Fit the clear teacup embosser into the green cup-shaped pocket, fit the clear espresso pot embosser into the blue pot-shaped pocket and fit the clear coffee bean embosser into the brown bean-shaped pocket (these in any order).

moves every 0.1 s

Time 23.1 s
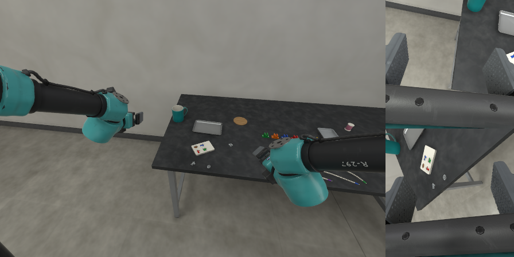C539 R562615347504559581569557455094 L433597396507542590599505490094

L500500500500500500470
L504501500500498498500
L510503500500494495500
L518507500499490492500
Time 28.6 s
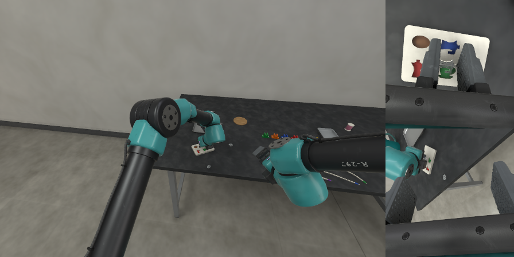C539 R562615347504559581569557455094 L513666425478579557593500536024

L500500500
hold
L500500501
L499502507
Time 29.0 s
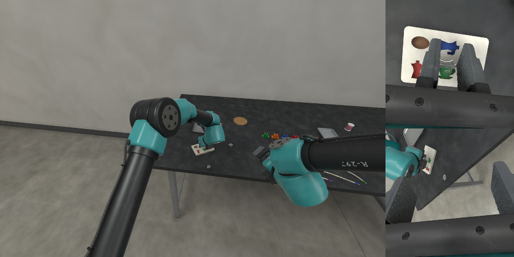C539 R562615347504559581569557455094 L513666426478579558594500535024

L497503512
L496504514
L497504511
L498505507
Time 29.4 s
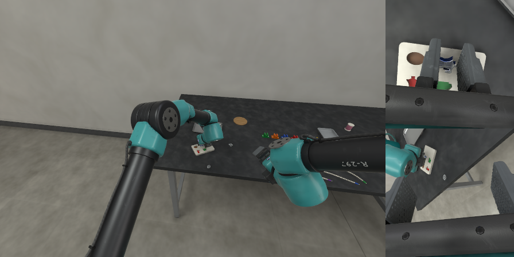C539 R562615347504559581569557455094 L511668431478579557594500535024

L499504502
hold
hold
hold
L500501500500499499500
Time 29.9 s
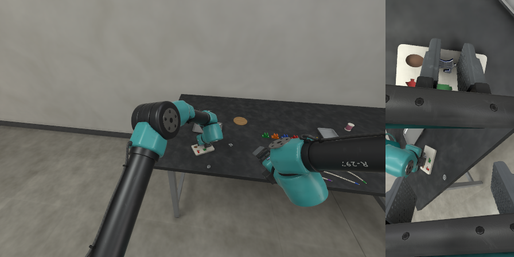C539 R562615347504559581569557455094 L511669431478579558594500535024

L500502500
L500502500
hold
hold
L500500500500500500503
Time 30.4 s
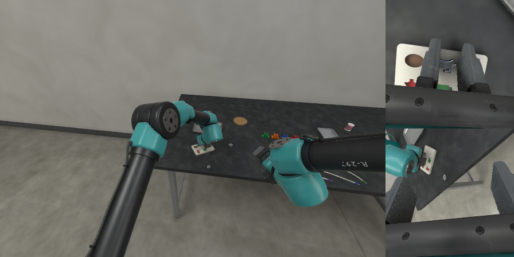C539 R562615347504559581569557455094 L511670431478579557593499536024

hold
hold
hold
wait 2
L501492493500497500517
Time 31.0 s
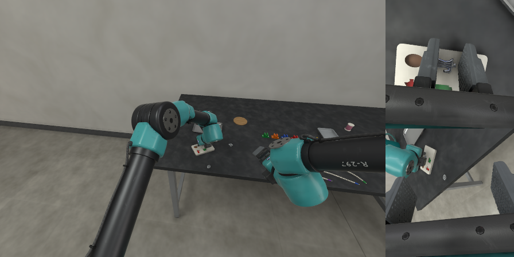C539 R562615347504559581569557455094 L511670431478579557593499536027

L502485483500494499500
L504483469500490498500
L505488459499486499500
L507493455499485500500
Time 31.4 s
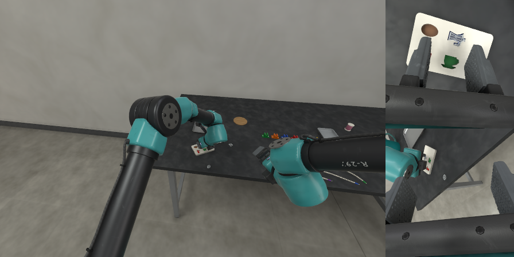C539 R562615347504559581569557455094 L513664419472580554587498549044

L507498453499485500500
L506501453499485501500
L506504454500485502500
L506507463500488503500
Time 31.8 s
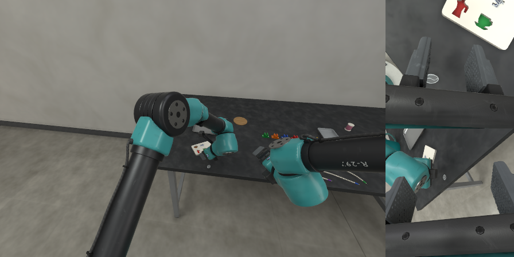C539 R562615347504559581569557455094 L515664399461580546574498567044

L504509476499493502500
L502508488499496501500
hold
hold
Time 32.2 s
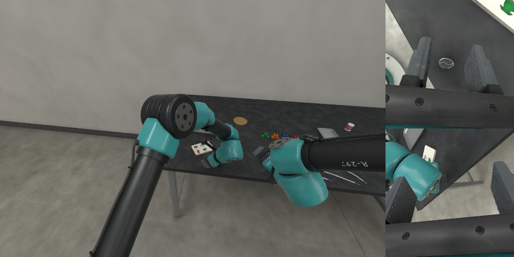C539 R562615347504559581569557455094 L516666392456579542569500572044

hold
L501507500500500500487
L502513500
L501512500
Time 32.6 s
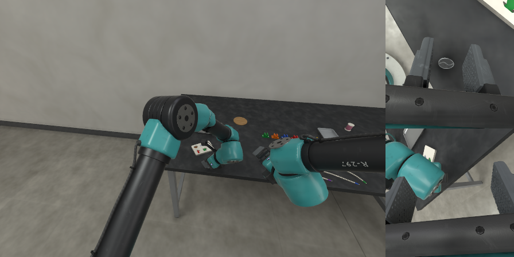C539 R562615347504559581569557455094 L517669392456579542569500572034

L500508500
L500505500
L500502500
L500501500
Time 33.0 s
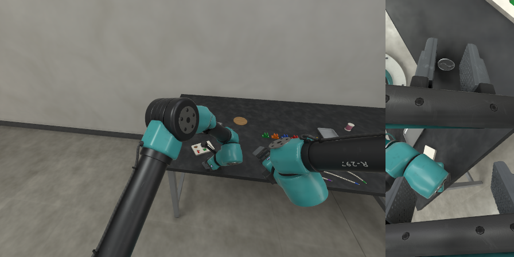C539 R562615347504559581569557455094 L517672392456579542569500572031

hold
hold
hold
L500500500500500500489
hold
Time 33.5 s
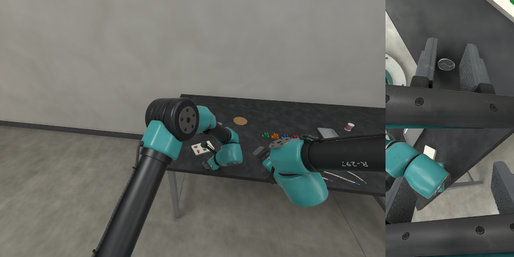C539 R562615347504559581569557455094 L517672392456579542569500572026

hold
hold
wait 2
L498491504500502500500
L495482511500505500500
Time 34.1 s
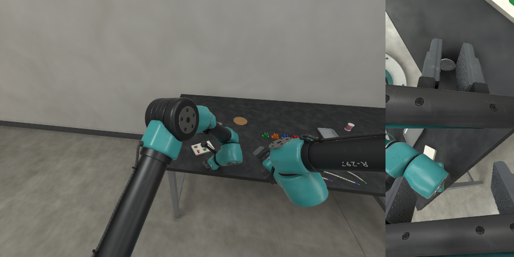C539 R562615347504559581569557455094 L517672392456579542570500572021

L490480522500509500500
L486485531500513500500
L484491535500515500500
L484496536500515500500
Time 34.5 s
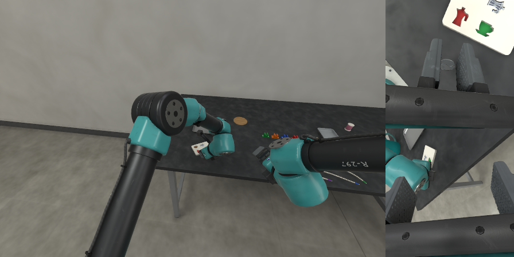C539 R562615347504559581569557455094 L511664405464579550581500558021

L483500536500515500500
L484503534500515499500
L488507527500512499500
L492508519500508500500
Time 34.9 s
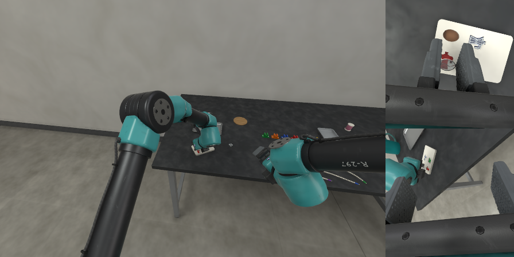C539 R562615347504559581569557455094 L505664418474579555591500542021

L496506510501504500500
hold
hold
L500500500500500500500
hold
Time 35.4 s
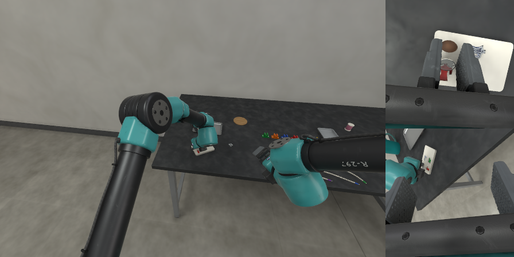C539 R562615347504559581569557455094 L504666422477579557593500537021

hold
L498501506
L496503512500501500500
L495505513
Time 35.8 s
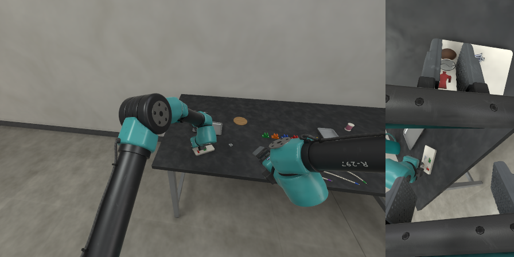C539 R562615347504559581569557455094 L503667424478579557593500536021

L497505510
L498505506
L499504503
hold
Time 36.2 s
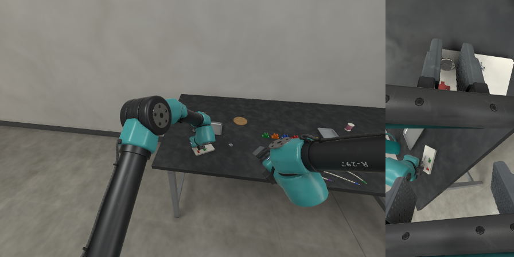C539 R562615347504559581569557455094 L502669427478579557593500536021

hold
hold
L501501499
L501503499
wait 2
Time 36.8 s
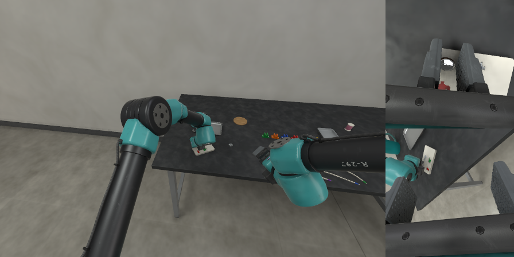C539 R562615347504559581569557455094 L502669427478579557593500536021

hold
L499500500
L499499500
L500500501
L500501501
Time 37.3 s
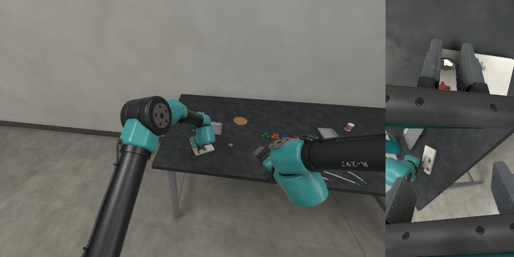C539 R562615347504559581569557455094 L502669427478579557593500536021

L500502500
hold
hold
L500500500500500500503
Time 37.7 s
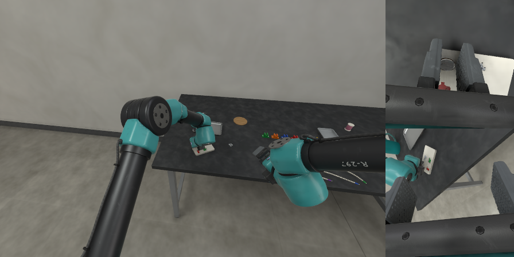C539 R562615347504559581569557455094 L502670427478579557593500536022

hold
hold
hold
L509493501500499500515
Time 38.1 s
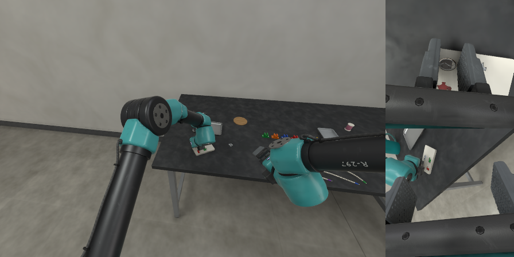C539 R562615347504559581569557455094 L502670427478579557593500536024

L520486502501497501500
L533485503502495501500
L542489504502494501500
L548493504502493501500
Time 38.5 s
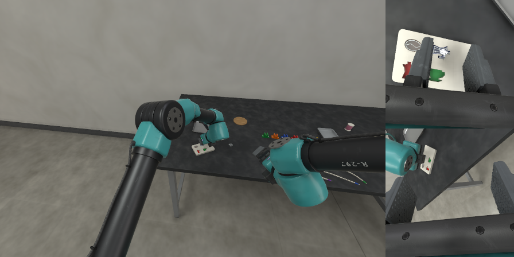C539 R562615347504559581569557455094 L515664428473577557591500542039

L549496504502492502500
L550498504503492502500
L548500504503493501500
L550502505503493501500
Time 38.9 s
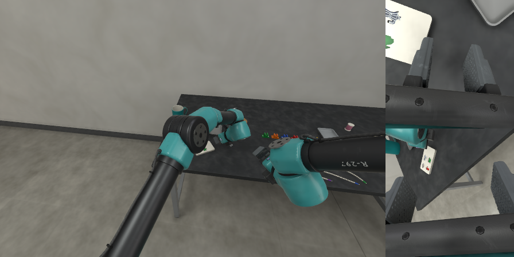C539 R562615347504559581569557455094 L539663430464575556584500553039

L547505505503493501500
L537508503502495501500
L525509502501497501500
L512506502
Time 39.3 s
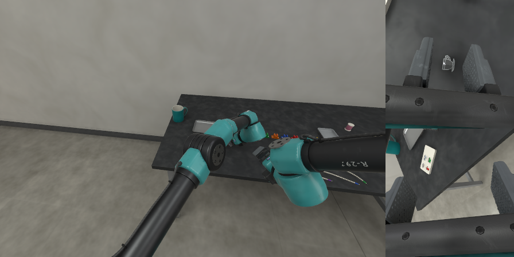C539 R562615347504559581569557455094 L552666431459573555581500559039

L504502501501500500500
hold
hold
L500506500500500500487
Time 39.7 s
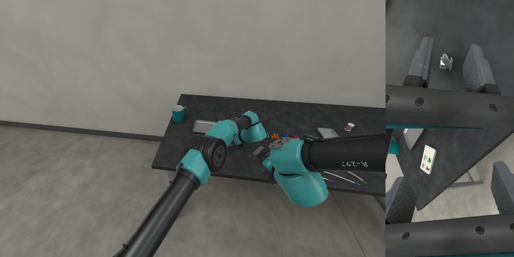C539 R563615347504559581569557455094 L553666431459573555580500559039

L500511500
L500511501
L500508500
L500505500
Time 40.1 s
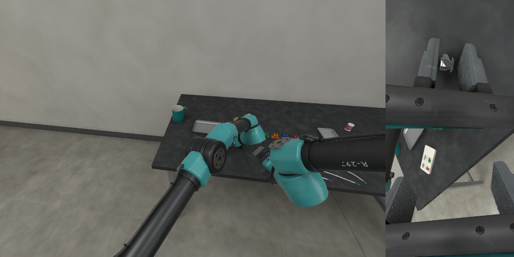C539 R562615347504559581569557455094 L553670431459573555580500559026

L500503500
hold
hold
hold
L500499500500500500489
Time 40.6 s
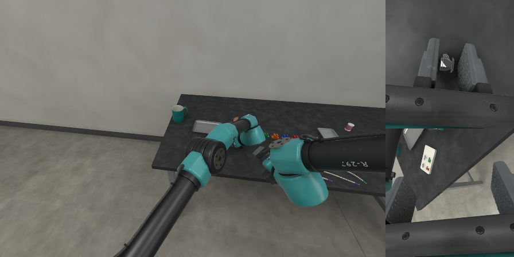C539 R562615347504559581569557455094 L553671431459573555580500559026

hold
L500500500
hold
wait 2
L497494499501504502500
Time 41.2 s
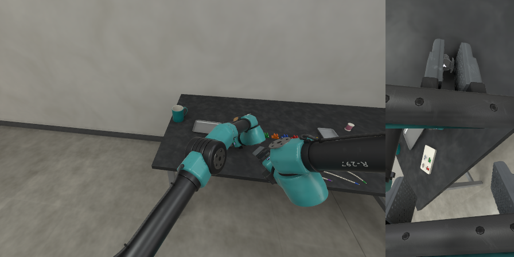C539 R562615347504559581569557455094 L553671431459573555580500559017

L494488498502509503500
L492486498502514503500
L490489498502517504500
L488492497502518504500
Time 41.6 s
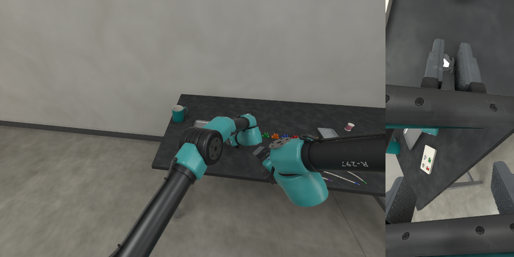C539 R562615347504559581569557455094 L550666431467569565590503543017

L488494497501519504500
L488495497501518503500
L487495496501519502500
L487496496500519501500
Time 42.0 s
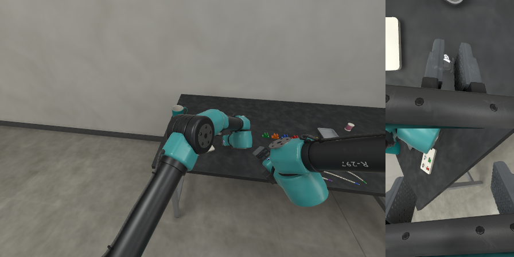C539 R562615347504559581569557455094 L546664429481566573598507520017

L487497496500518501500
L486498496500519501500
L486498496500519500500
L485499496500519500500
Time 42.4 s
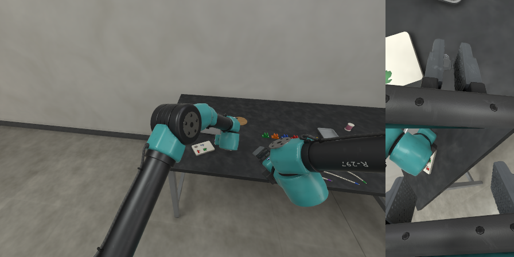C539 R562615347504559581569557455094 L540663428501566576599508492017

L486499495499519499500
L485499496498519499500
L485499496499519499500
L485500495499518499500
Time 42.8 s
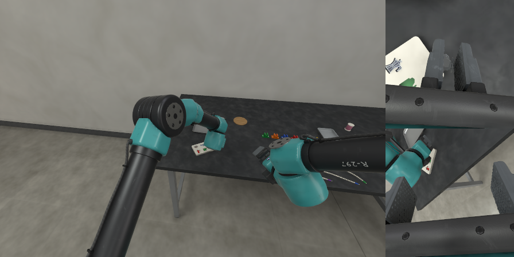C539 R562615347504559581569557455094 L533662426522566571593507464017

L485500494498519499500
L484500495498519499500
L485500495498518499500
L484501494498519499500
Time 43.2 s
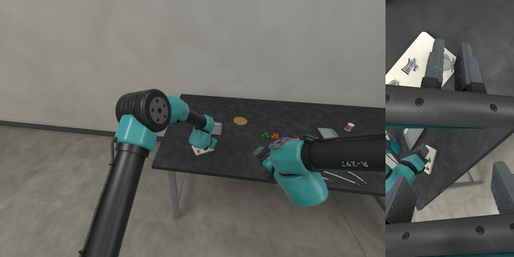C539 R562615347504559581569557455094 L527662424542567561579505440017

L484501495497519499500
L484502494497519500500
L484503494497519501500
L483503495497518501500
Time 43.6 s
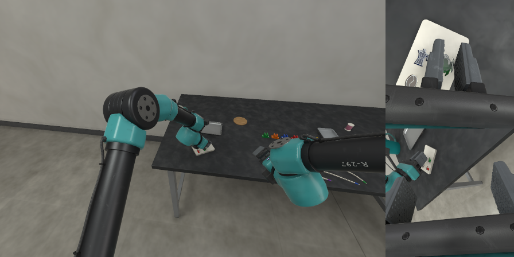C539 R562615347504559581569557455094 L519663421559570542556502417017

L485504495497517502500
L488505495498515502500
L491505497498511501500
L495504498
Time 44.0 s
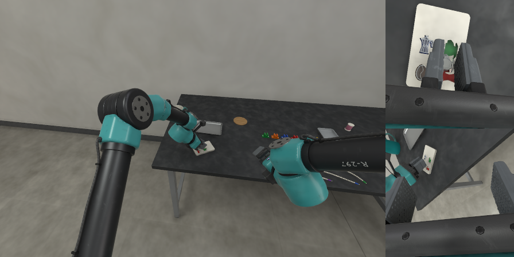C539 R562615347504559581569557455094 L513665419564572526537500407017

L499502499499502500500
hold
L500500501
L501500501
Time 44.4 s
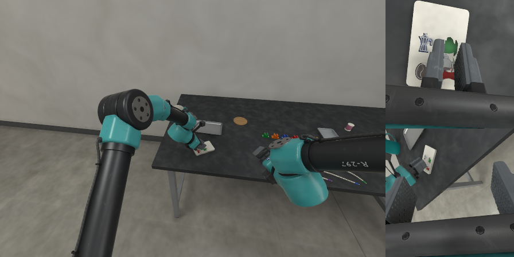C539 R562615347504559581569557455094 L513665419565573524535500406017

L507502501
L513504502
L514505503
L511505502501500500500
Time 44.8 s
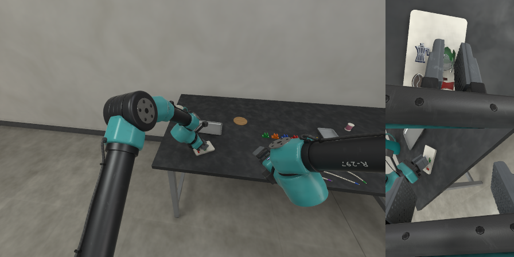C539 R562615347504559581569557455094 L517667419564573524535500406017

L507505501
L502504501
L500502501
hold
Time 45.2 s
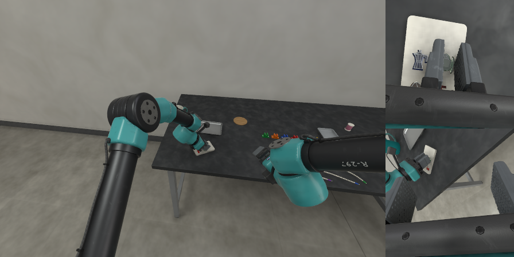C539 R562615347504559581569557455094 L519668420565572525535500406017

hold
L500502499
L500504499
hold
hold
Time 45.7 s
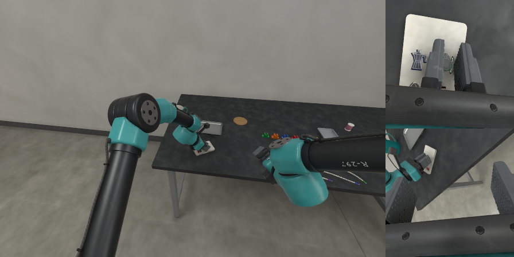C539 R562615347504559581569557455094 L519669420565572525535500406017

L500501500499500500503
hold
hold
hold
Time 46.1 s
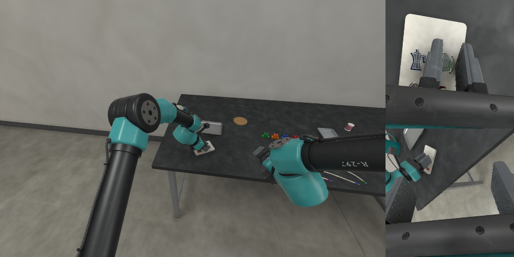C539 R562615347504559581569557455094 L519669420565573524535500406020

L499488499501500500540
L496474499501501500540
L491462497501501500540
L487459495499500500540
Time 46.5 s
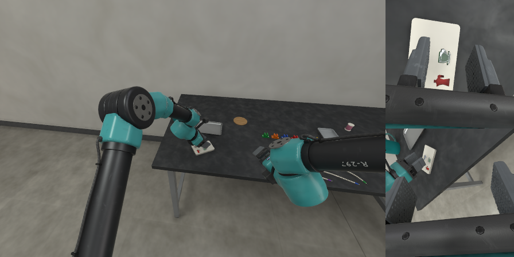C539 R562615347504559581569557455094 L517660419565572524534501406046

L486464495499500500534
L488474495
L493488497
L498496499
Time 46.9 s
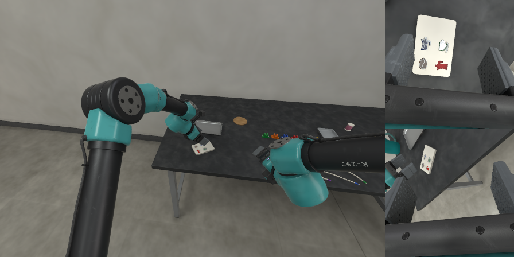C539 R562615347504559581569557455094 L512648417565572524534500406080

hold
hold
hold
hold
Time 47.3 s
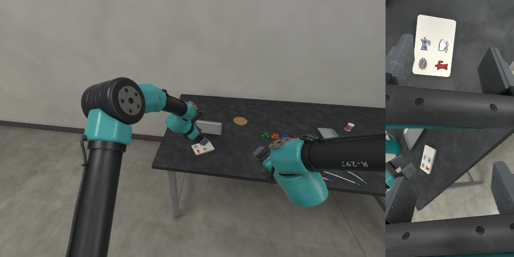C539 R562615347504559581569557455094 L512648417565572524534500406080

hold
hold
hold
hold
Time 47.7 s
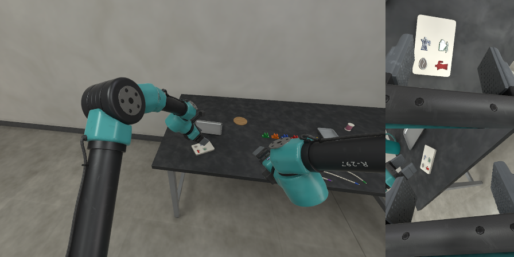C539 R562615347504559581569557455094 L512648417565572524534500406080

done
